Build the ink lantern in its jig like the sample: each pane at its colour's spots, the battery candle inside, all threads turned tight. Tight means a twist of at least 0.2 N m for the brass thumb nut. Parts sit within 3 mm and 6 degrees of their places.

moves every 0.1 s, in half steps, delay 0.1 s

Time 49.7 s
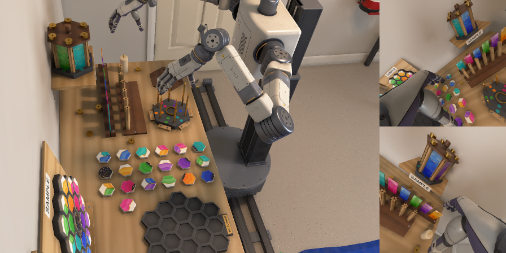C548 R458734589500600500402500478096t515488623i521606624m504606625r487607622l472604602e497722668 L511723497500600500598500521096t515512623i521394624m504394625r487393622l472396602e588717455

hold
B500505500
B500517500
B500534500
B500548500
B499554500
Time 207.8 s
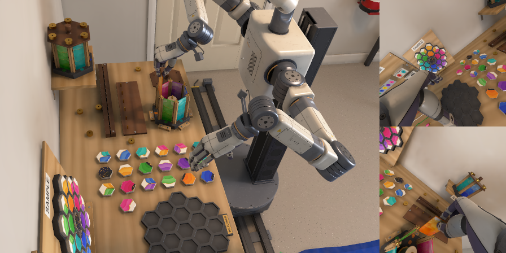C548 R497740531485599502403486481000t516540624i517553625m506545563r490543556l478542551e516675615 L538723422500600500598500521096t515512623i521394624m504394625r487393622l472396602e630720425

R501556508e488518502
R501574502e484528487
R500582500499500498500e479536480
R500578500e480536482
R501566502
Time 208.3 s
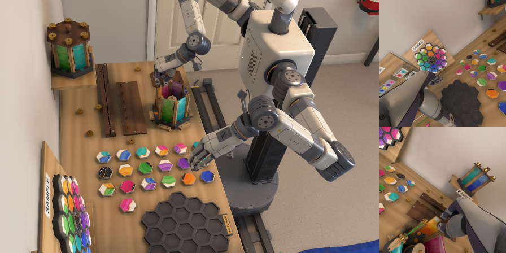C548 R497755532485599498403485482000t516540624i517553625m506545563r490543556l478542551e513681615 L538722422500600500598500521096t515512623i521394624m504394625r487393622l472396602e629720425

R501556502
R499538498
R499526498t500506498i500493498
R500512500t500502499i500498499
Rt500499500i500501500
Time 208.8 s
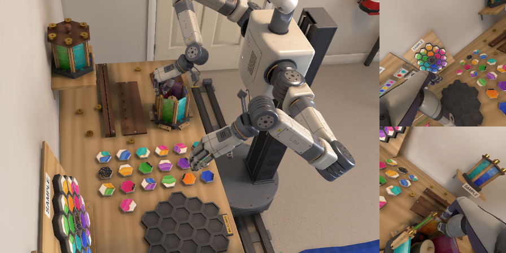C548 R497766532485599498403485482000t516540624i516553626m506545563r490543556l478542551e509688611 L538723422500600500598500521096t515512623i521394624m504394625r487393622l472396602e629720425

Rt500497500i500503500
Rt500495500i500505500
Rt500493500i499507499m500500502r500500503l501498502
Rt500495500i499506500m500499507r500499504l500499503
Rm500499505r500498507l501498506
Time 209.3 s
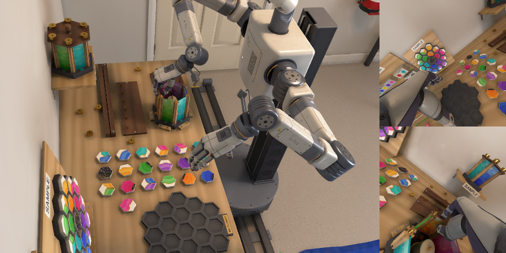C548 R497766532485599498403485482003t515534624i516559625m507545564r490542557l478541552e509688611 L538723422500600500598500521096t515512623i521394624m504394625r487393622l472396602e629720425

Rm500497505r500499504l500499503
Rm500499504r500500504
Rr500500502l500499503
Rm500500502l501499503
Rm500501502r500500502
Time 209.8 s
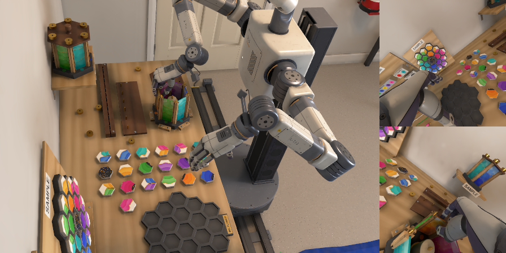C548 R497766532485599498403485482005t515532624i516562626m507542572r490541564l478539557e509688612 L538722422500600500598500521096t515512623i521394624m504394625r487393622l472396602e629720425

Rl500500502
R500490500r500500502
R500472500m500501501r500499501
R501450502t499493500i499506500e514470514
R500436506e519462521
R502434516t500494500e520462531
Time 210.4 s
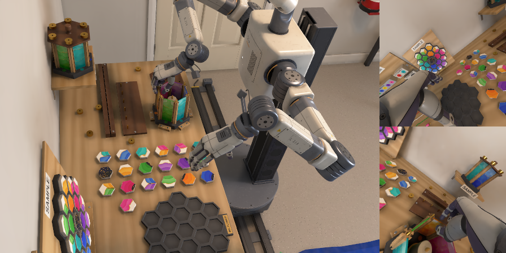C548 R497762532485599498403485482007t515531624i516563626m507544574r490540566l478539560e510685613 L538723422500600500598500521096t515512623i521394624m504394625r487393622l472396602e629720425

R503442531
R504456537i500501500
R503470531
R503484518
hold
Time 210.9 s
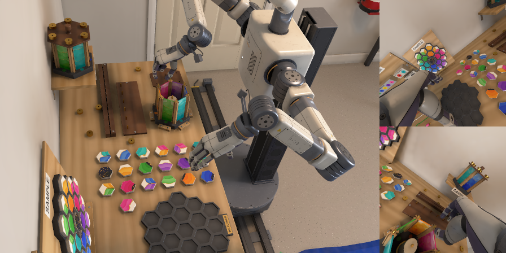C548 R497749539485599498403485482016t515525624i515568626m507544574r490540566l478539560e514678622 L538722422500600500598500521096t515512623i521394624m504394625r487393622l472396602e629720425

R500498500
hold
hold
hold
R496514500500520496500
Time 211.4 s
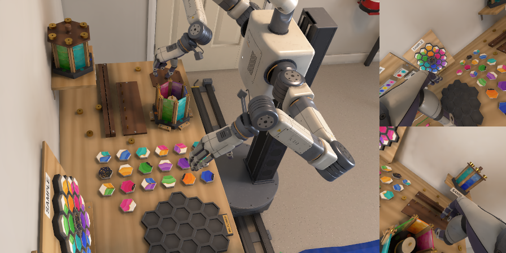C548 R497748540485599498403485482016t515525624i515568626m507544574r490540566l478539560e515678624 L538722422500600500598500521096t515512623i521394624m504394625r487393622l472396602e629720425

R491526499500540489500
R486534497501556485500e490512442
R486534497499562481500e492516441
R489540500498558484500
R492544501498546488500
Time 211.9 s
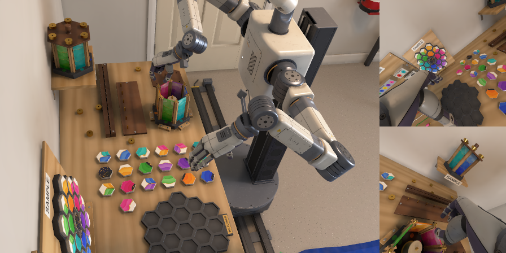C548 R495754539496600501402496520016t515525624i515568626m507544574r490540566l478539560e513680614 L538723422500600500598500521096t515512623i521394624m504394625r487393622l472396602e629720425

R496546501498526494500
R498542501
R500536500
R500526500500500500500
R500514500
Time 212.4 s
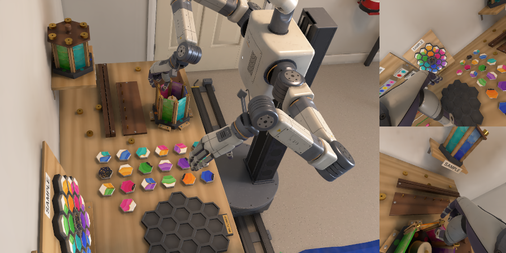C548 R495764540500600500407500536016t515525624i515568626m507544574r490540566l478539560e510687608 L538722422500600500598500521096t515512623i521394624m504394625r487393622l472396602e629720425

R500506500
hold
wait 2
R502500499t500502500i500496499
Rt500507499i501492498m500500498r500500498l501501498
Rt500510500i501490500m499500500r499500500l501500500
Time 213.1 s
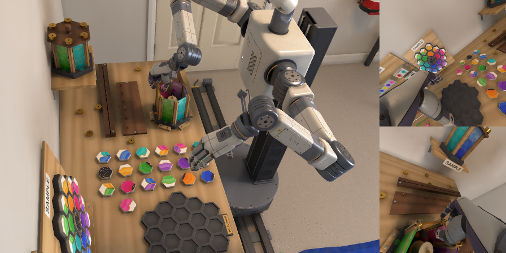C548 R495766539500600500407500536015t515525624i515567625m507544574r490540566l478539560e510688607 L538722422500600500598500521096t515512623i521394624m504394625r487393622l472396602e629720425

Rt500502500i500499500
Rt501504499i501495499m500500499r500500499l500500499
Rt501509497i502490496m500500497r500500497l500500497
Rt501510497l501500497
R502500499500498500500t501512497i502488496m500500497r500500497l501500497
R502498499500492500500i501488496m500500497r500500497
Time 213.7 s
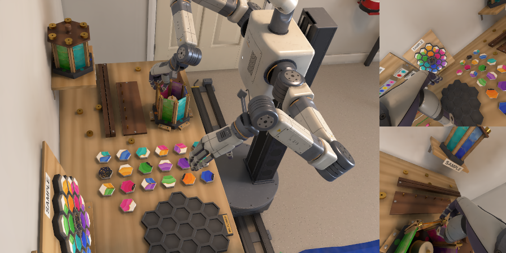C548 R495766539500600500407500536006t515532624i516561625m506544571r490540563l479539557e510688607 L538722422500600500598500521096t515512623i521394624m504394625r487393622l472396602e629720425

R502498499500486500500t501511497m500500497l500500498
Rm500500497r500500497l500500498
R500500500t501508498i502491498
Rt500503499i501497499m500500501r500501500l501500500
Rt500499500i500501500r500500502l500500501
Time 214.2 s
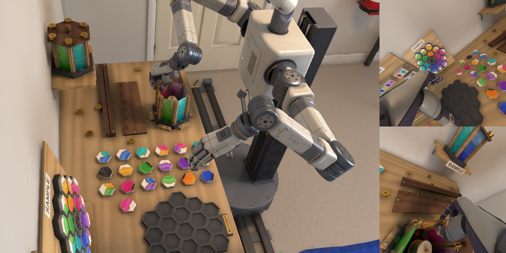C548 R495766539500600500404500530005t515532624i516562625m506544567r490540559l479539554e510688609 L538722422500600500598500521096t515512623i521394624m504394625r487393622l472396602e629720425

Rt500497500i500503500
Rt500497500i500503500l500500501
hold
Rt500497500m500500502r500500501l501500501
Ri499502500m500499503r500500502l500500502
Rt500497500m500499504l500500503
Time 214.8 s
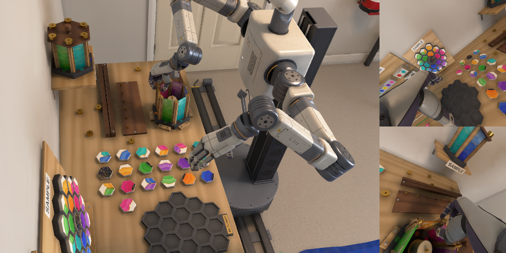C548 R495766539500600500405500530011t515529624i516565625m506544569r490540561l479539555e510688609 L538722422500600500598500521096t515512623i521394624m504394625r487393622l472396602e629720425

Ri499502500r500500502
Rt500498501m500500502r500500502
Rr500500502l500500502
Rm500501501
Rr500501502
R500490500
R500472500e508480505
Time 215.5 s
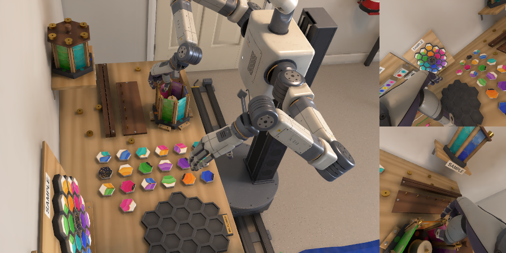C548 R495766539500600500405500530016t515525625i515568625m506544574r490540565l478539560e510688609 L538722422500600500598500521096t515512623i521394624m504394625r487393622l472396602e629720425

R500458500500498500500t500496500i500504501
R500452500
R501460513500492500500i500503500
R500470532500482500500
R500486562500468500500
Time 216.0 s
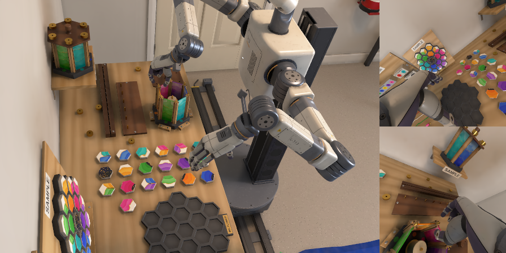C548 R495757540500600500404500528021t515521625i515572626m506544574r490541566l478539560e512683612 L538723422500600500598500521096t515512623i521394624m504394625r487393622l472396602e629720425

R500500590500458500500e509500629
R505518607500452500500e515516651
R510534610499450498500e524534656
R514548604499450498500e531552653
R517556599500452500500e543558644
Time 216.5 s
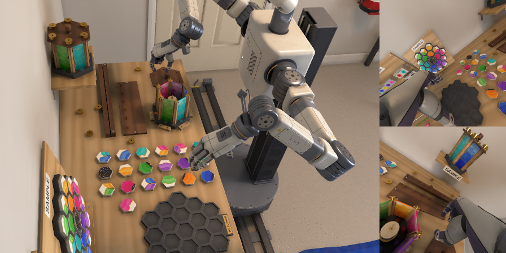C548 R496758561500600500400500493022t515521625i515572625m506544574r490541566l478539560e514685642 L538722422500600500598500521096t515512623i521394624m504394625r487393622l472396602e629720425

R522558595500458500500e553562632
R525558591500464500500e562564622
R523550581500472500500
R520542567500478500500
R515530550500486500500e552550562
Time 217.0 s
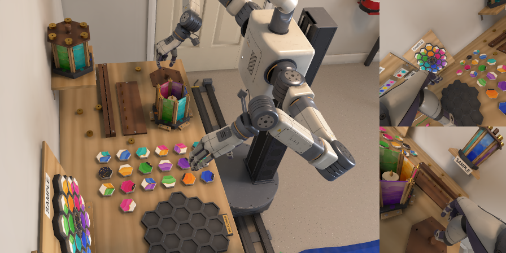C548 R501772584500600500409500460022t515521625i515572625m506544574r490541566l478539560e528700675 L538722422500600500598500521096t515512623i521394624m504394625r487393622l472396602e630720425

R510520532500492500500e537542539
R505512519e522528524
Re508512510
hold
hold
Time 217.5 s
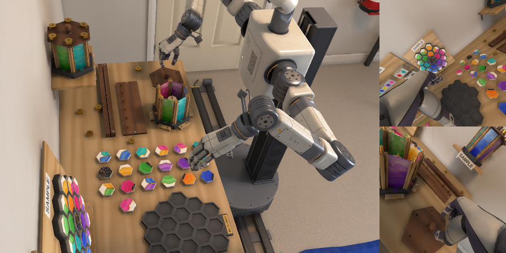C548 R503777592500600500412500453022t515521625i515572625m506544574r490541566l478539560e536709685 L538722422500600500598500521096t515512623i521394624m504394625r487393622l472396602e630720425

hold
hold
R500520500
R498544501
R498562501
R498564501e486542492
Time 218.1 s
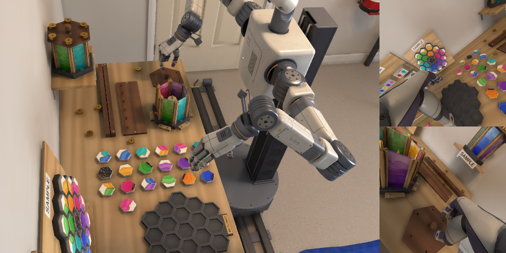C548 R503779592500600500412500453022t515521625i515572625m506544574r490541566l478539560e535711684 L538722422500600500598500521096t515512623i521394624m504394625r487393622l472396602e630719425

R501554502e492540497
R501538502500500500500
R500516500
hold
hold
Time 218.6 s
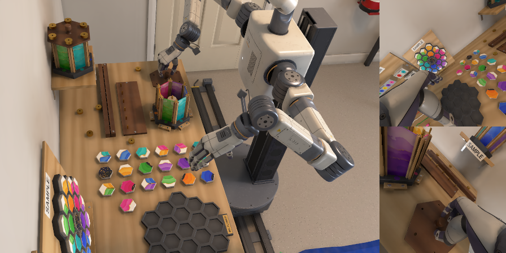C548 R503792592500600500412500453022t515521625i515572625m506544574r490541566l478539560e533717683 L538722422500600500598500521096t515512623i521394624m504394625r487393622l472396602e629720425

Rt500508500i500495500
Rt500505500
Rt500508499i500494499m500500499r500500499l501500499
Rt500505500i500496500m500500501r499500500l501500500
Rt500505500i500496500m500500501
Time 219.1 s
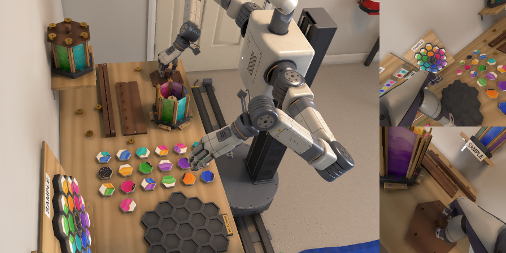C548 R503792592500600500412500453012t515528624i515567625m506544573r490541566l479539559e533717683 L538722422500600500598500521096t515512623i521394624m504394625r487393622l472396602e629720425

hold
Rt500499500i500496500
Rt500505499i500496499m500500499
Rt501511497i501490497m500500497r500500497l500500498
Rt502518494i503485495
R500498500t502518494m500500497l501500497
R500484500i502484495m500500497r500500497l501501497
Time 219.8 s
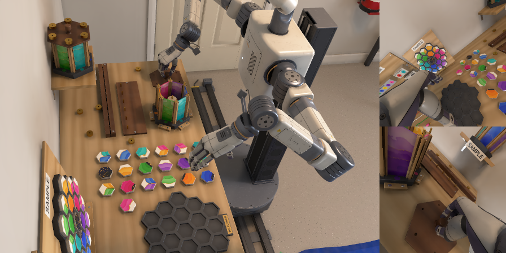C548 R503792592500600500412500453007t515531624i515563625m507544572r490540564l479539558e533717683 L538722422500600500598500521096t515512623i521394624m504394625r487393622l472396602e629720425

R497468499m500500497
R492458497m500500497r500500497l500500498
R481452490m500500497r500500497l500500498
R463438476
R445424463m500500497r500501497l500501498e469452465
